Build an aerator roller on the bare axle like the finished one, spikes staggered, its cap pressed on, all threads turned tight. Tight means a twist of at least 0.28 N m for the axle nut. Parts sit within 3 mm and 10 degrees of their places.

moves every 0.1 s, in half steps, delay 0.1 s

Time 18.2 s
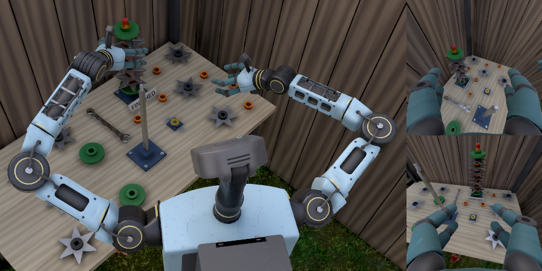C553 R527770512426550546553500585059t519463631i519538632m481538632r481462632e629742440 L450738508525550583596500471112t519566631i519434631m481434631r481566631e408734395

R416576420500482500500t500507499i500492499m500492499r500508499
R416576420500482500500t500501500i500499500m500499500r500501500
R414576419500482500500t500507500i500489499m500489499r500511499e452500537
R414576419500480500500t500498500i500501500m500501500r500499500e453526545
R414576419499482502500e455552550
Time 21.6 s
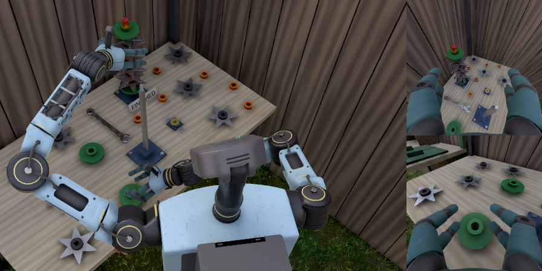C553 R457836451414550507508500600054t519465631i519535631m481535631r481465631e577787459 L450738508525550583596500471112t519566631i519434631m481434631r481566631e408734395

R491522500
R485538500
R486544502
R490544502
R496536500
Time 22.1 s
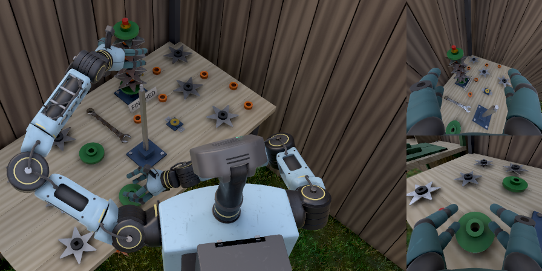C553 R454842452414550507508501600054t519465631i519535631m481535631r481465631e574792456 L450738508525550583596500471112t519566631i519434631m481434631r481566631e408734395

hold
R501510498
hold
Rt500506500i500494500m500494500r500506500
R503500499t500512500i500488500m500488500r500512500
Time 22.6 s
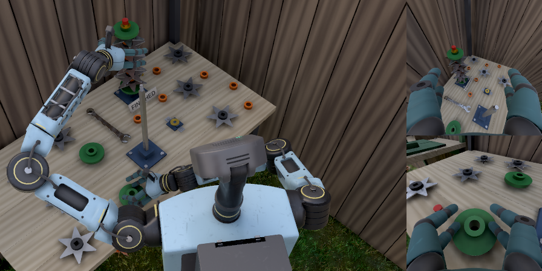C553 R454846452414550507508501600054t519465631i519535631m481535631r481465631e574794455 L450738508525550583596500471112t519566631i519434631m481434631r481566631e408734395

Rt500512500i500488500m500488500r500512500
Rt500503499i500494499m500494499r500506499
Rt500510497i500483495m500483495r500517495
Rt500517494i500474489m500472489r500528489
Rt500521492i500469485m500466484r500534484
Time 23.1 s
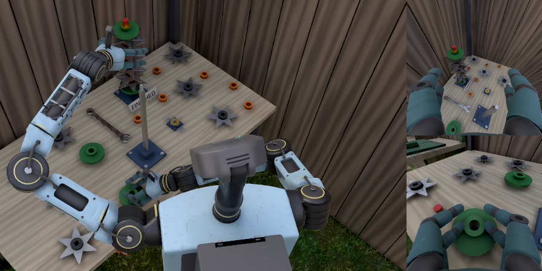C553 R454846452414550507508500600023t519479629i519518629m481524630r481476631e574794455 L450738508525550583596500471112t519566631i519434631m481434631r481566631e408734395

Rt500513495i500480491m500468486r500532486
Rt500488506i500518508m500498501r500502501
Rt500487506
hold
Ri500510503m500496500r500505500
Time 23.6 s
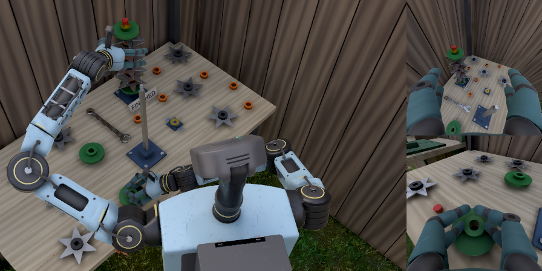C553 R454846452414550507508500600019t519480631i519516629m481525632r481475632e574794455 L450738508525550583596500471112t519566631i519434631m481434631r481566631e408734395

Rm500495500
Rr500506499
Rm500494499r500507498
hold
Rm500494498r500508498
R501492498m500493498r500508498 L496504498t500488500i500512500m500512500r500488500
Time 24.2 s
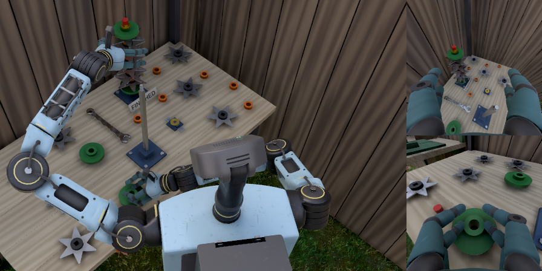C553 R454846452414550507508500600027t519478631i519522631m481525632r481475632e574794455 L450738508525550583596500471112t519566631i519434631m481434631r481566631e408734395

R501478498r500509498 L487514499500498500500
R503456499m500492498r500509497 L469536497500494500500t500489500i500511500m500511500r500489500
R508432502502502501500r500510497e508452521 L447560496500490500500t500489499i500510499m500510499r500490499
R518412508500508500500r500510497 L429582496500488500500t500489500i500511500m500511500r500489500
R528400515500514500500m500491497r500510497 L416596497500486500500t500489500i500511500m500511500r500489500
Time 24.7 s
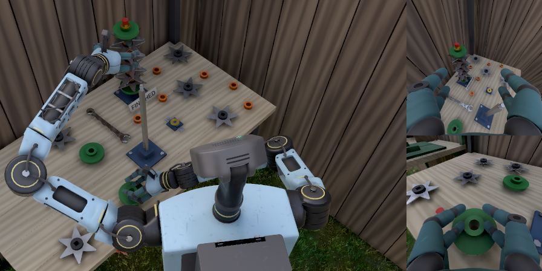C553 R454838452414550508509500600027t519478631i519522631m481525632r481476632e575788458 L444745508523550584597500474085t519550631i519449631m481449631r481551631e405739392

R542394524500520500500m500490497r500511497 L410604499500486500500t500488500i500512500m500512500r500488500
R555390529500526500500e550452516 L409606498500484500500t500495500i500511500m500511500r500489500
R561388535500530500500m500489497r500511497e553450513 L407606497500484500500t500495500i500504500m500504500r500496500
R565386536500532500500r500512497e552446511 L407606497499484502500t500497500i500505500m500505500r500495500
R563386540500530500500m500488497e549440507 L407606497499484502500t500496500i500505500m500505500r500495500e489548482
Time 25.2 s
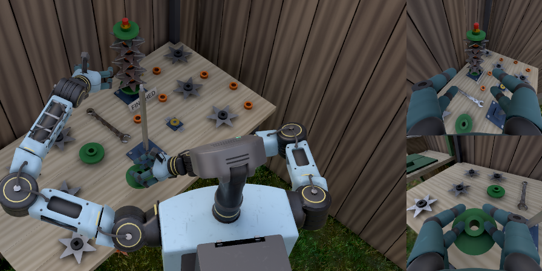C553 R463819457416550520523500597027t519478631i519522631m481525632r481476631e583780461 L426764508515550586599499483060t519538631i519462631m481462631r481538631e401748387

R561384543502526501500e548434505 L408608495499484502500t500489498i500517497m500517497r500483497e491548487
R557384548502520501500r500513496e552426502 L409610496500484500500t500496499i500506499m500506499r500494499
R553380553500514500500m500487496 L411610497500484500500t500502500i500498500m500498500r500502500
R546380558500506500500 L416612497500486500500
R540380562500496500500m500486496r500514496 L418616496499486502500
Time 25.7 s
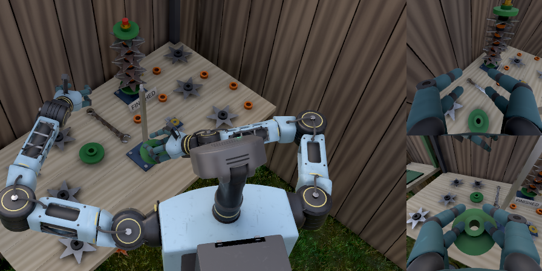C553 R475796467421550534539500592027t519478631i519522631m481525632r481476631e594766462 L407787508506550586600500494045t519531630i519471630m481471630r481529630e399757384

R533382568500488500500m500486496 L420618497499486502500
R527382572499480502500e532436484 L425620496499486502500e502528525
R521382575499474502500m500485496r500515496e518456489 L428622498500488500500i500499500m500499500e504534530
R516382576501470503500e497474497 L433624498500488500500e507538538
R513384572501468503500m500484495r500515495 L440622501502490501500e511548544
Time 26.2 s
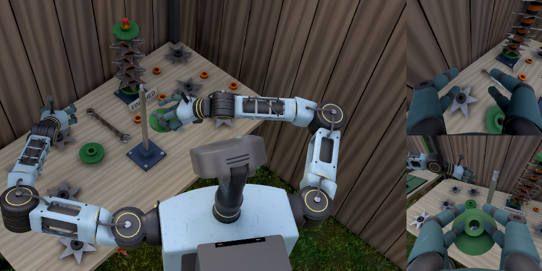C553 R481772481418551527531500595027t519478631i519522631m481524631r481476631e602752459 L390812508498550586600500503054t519535631i519466631m481466631r481534631e399763387

R513390568501468503500r500516495 L447616505502490501500e513566543
R511406558501470503500 L459602508e516580536
R510428542501478503500m500483495 L473580510500494500500e518576528
R506454525501486503500r500517495 L485554509500496500500
hold
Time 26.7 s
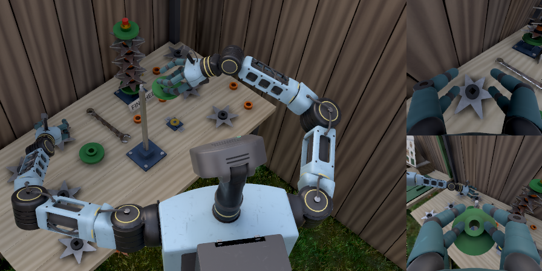C553 R483750496414550508510500600027t519478631i519522631m481524631r481476631e595751461 L379836510493550586600500509054t519535631i519465631m481465631r481534631e402777395

R505488502m500482495
Rr500518495 L503500499
Rm500482494r500518494
Rm500481494
Rr500519494
hold
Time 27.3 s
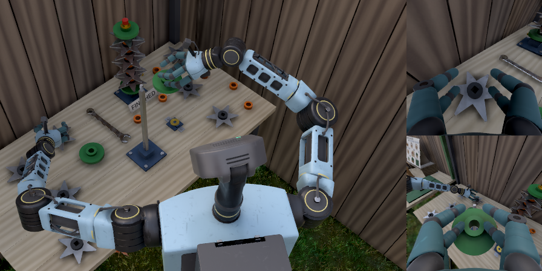C553 R483748497414550507508500600027t519478631i519522631m481524631r481476631e594751461 L379839510492550586600500509054t519535631i519465631m481465631r481534631e402779395

Rr500520494
Rm500480494 L505496498
Rr500520493
Rm500480493r500521493
Rm500479493
L503496499
hold
R501498498r500522492 L503498499
R487498499m500478493 L504506506
R471498500m500478492r500523492 L503518512
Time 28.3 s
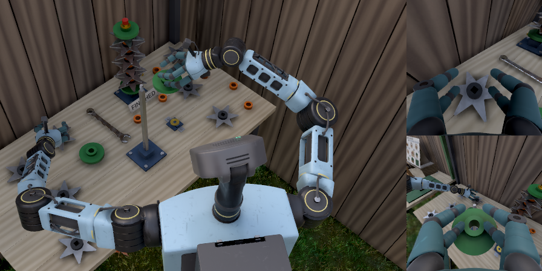C553 R483748497414550507508500600027t519478631i519522631m481524631r481476631e594751461 L379839510492550586600500509054t519535631i519465631m481465631r481534631e402779395

R444500503 L502532521
R424500507 L502542521
R413500507m500477492 L502542514
R414502505r500524491 L502536505t500494500i500506500m500506500r500494500
R437510502 L503522499t500488500i500512500m500512500r500488500
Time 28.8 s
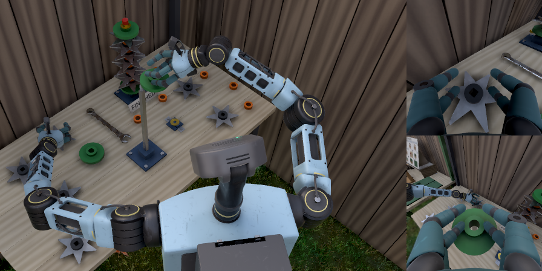C553 R469749498414550507508500600027t519478631i519522631m481524631r481476631e578749461 L379846514492550586600500509054t519535631i519465631m481465631r481534631e407788400

R462520500 L503510497t500488500i500512500m500512500
R485530500m500476491r500525491 Lt500497499i500506499m500506499r500494499
R496538498 Lt500491497i500516495m500516495r500484495
R501542498r500525490e505518504 Lt500484494i500526490m500528489r500472489
R502546496e506520505 Lt500479493i500530486m500535485r500466485
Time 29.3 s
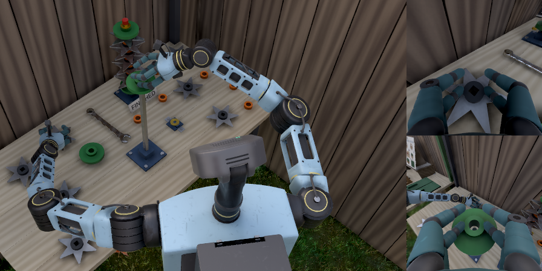C553 R463753499414550507508500600027t519478631i519522631m481524631r481476631e574751461 L379848514492550586600500509030t519524630i519478630m481474631r481525631e407789401

R503562497m500475491r500526490e510528507 Lt500487495i500520490m500533486r500467486
R503582497e515540507 Lt500511505i500482507m500503500r500497500
R503608499m500475490e516554507 Lm500503501r500497501
R503628499e513564506 Lm500504501
R503640497m500474490r500527489e514568504 Lm500506500r500494500
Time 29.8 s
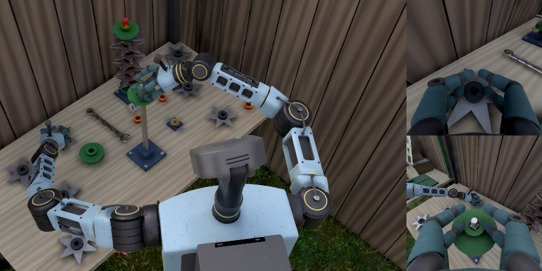C553 R462768499414550507508500600027t519478631i519522631m481524631r481476631e578758462 L379848514492550586600500509014t519517629i519488628m481474631r481526631e407789400

R502644496 Lm500507499
R502644496 Lm500507499r500493499
R503644497 Lt500501500m500508498r500492498
R503644497r500528489 Lr500491498
R503644497m500473489e490576484 Lm500509498r500490498
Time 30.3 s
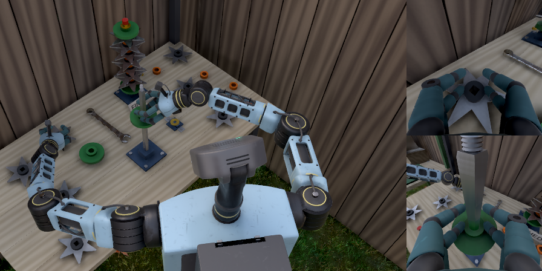C553 R462800499414550507508500600027t519478631i519522631m481524631r481476631e580776462 L379848514492550586600500509028t519522631i519478631m481475632r481526632e407789400

R502644496e483576479
R503640497t500494500i500506500m500478491r500523490e478574477 Lm500510497r500489497
R502622496t500487500i500513500m500486494r500515493 Lm500511497r500488497
R503600497m500489494r500513494
R503570499i500509500m500490495r500511495 Lm500512497r500487496
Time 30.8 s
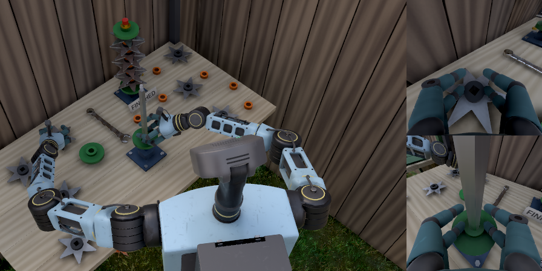C553 R462829499414550507508500600042t519470631i519529631m481524631r481476631e576791457 L379848514492550586600500509028t519522631i519478631m481475632r481526632e407789401

R503548499m500492496r500509496
R503526499m500494497r500506497 Lm500513496r500486496
Rm500495498r500504498 Lm500514496
Rm500497499r500503499 L503498499r500485495
Rm500499500r500501499 Lm500515496
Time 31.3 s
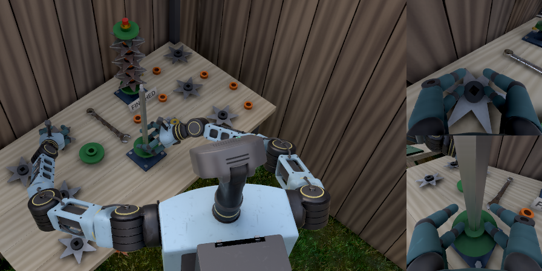C553 R462837499414550507508500600053t519465631i519535631m481525629r481475629e574794455 L379848514492550586600500509028t519522631i519478631m481475632r481525632e407789401

Rm500501501r500499500 Lr500484495
Rm500503501r500498500 Lm500516495
Rm500504501r500496501 Lr500483495
R503498497t500502500i500498500m500504501 L503496499m500517495r500482495
R515496496m500505501r500495502 L503484499
